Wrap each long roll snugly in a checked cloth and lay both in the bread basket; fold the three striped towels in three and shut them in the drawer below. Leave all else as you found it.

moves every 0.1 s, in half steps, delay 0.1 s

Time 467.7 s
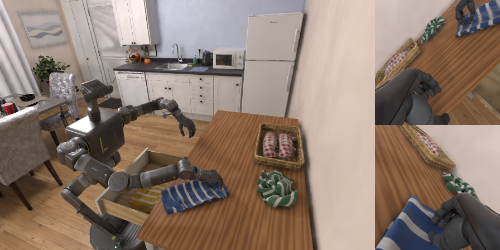C528 R522695448525597507593474526015t515532624i521562625m504561625r487563622l473564610e412665429 L488675543507600495418508557042t515482624i521425625m504425625r487424622l472422609e432650628

Rt502497501
R494502507500496500500
R491502519500490500500
R487502536500484500500
R482502549500478500500
R475502554501474502500
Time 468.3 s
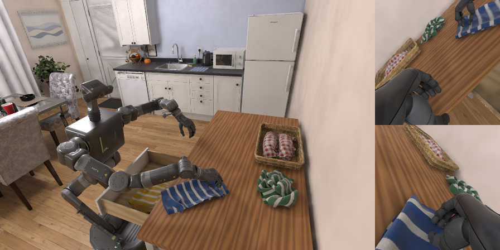C528 R521695453524597508591474532015t515532624i521562625m504561625r487563622l473564610e412666430 L488675543507600495418508557042t515482624i521425625m504425625r487424622l472422609e432650628

R473502553501472502500
R470502552500472500500
R466502552500472500500
R462502549501472502500t501498501
R461502547501470502500
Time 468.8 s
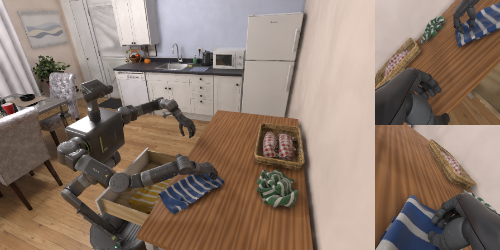C528 R515695466521597513581475552015t515532624i521562625m504561625r487563622l473564610e411669430 L488675543507600495418508557042t515482624i521425625m504425625r487424622l472422609e432650628

R459502546500470500500
R456502545500470500500
R455502541501470502500
R455502541501470502500
R457502542501472502500
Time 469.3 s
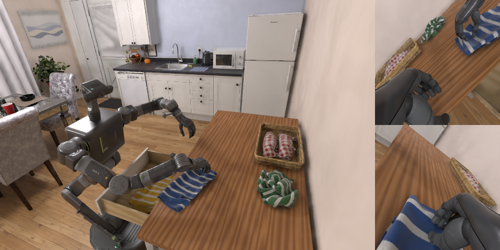C528 R505695477517597518566476571014t515532625i521562625m504561625r487563622l473564610e410672431 L488675543507600495418508557042t515482624i521425625m504425625r487424622l472422609e432650628

R463502540500474500500
R470502537500478500500
R476502530501482502500
R483502520501488502500
R489502511
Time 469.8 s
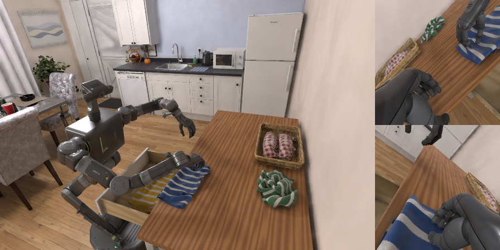C528 R498695486513597520552476582014t515532625i521562625m504561625r487563622l473564610e410673432 L488675543507600495418509557042t515482624i521425625m504425625r487424622l472422609e432650628

hold
hold
Rt502498500
R496502500 L497496499
R496492500e498492505 L497488499e499498498
R496476500e497480512 L496472500e498492496
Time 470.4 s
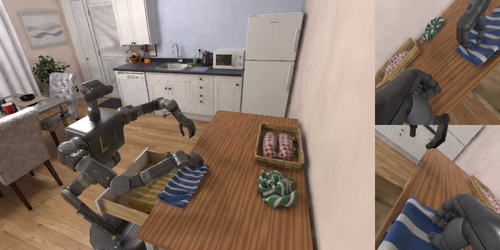C528 R497695486512597521551476583015t515531624i521562625m504561625r487563622l473564610e410673433 L488674543507600495418508557042t515482624i521425625m504425625r487424622l472422609e432650628

R496456500499498498500e494466522 L496456500e498480494
R496444500t499501500e496456526 L496446500e499474492
R496442500e496450526 L497442499e501472491
R497448499t499502500e495450524 L497448499e499470492
R499456498t499501500e493452520 L499454498e496468495
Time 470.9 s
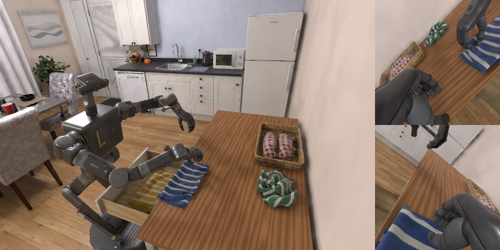C528 R497682487513597520550476583015t516531625i521562625m504561625r487563622l473564610e409662438 L487662543507600495418509557042t515482624i521425625m504425625r487424622l472422609e432644626

R497460499e495454519 L499460498e496468495
R497458499e494454518 L497458499e496468495
R497460499e496454517 L497460499e495468498
R497460499e496454517 L497460497e496470495
R497460499e496454517 L497458499e498470494
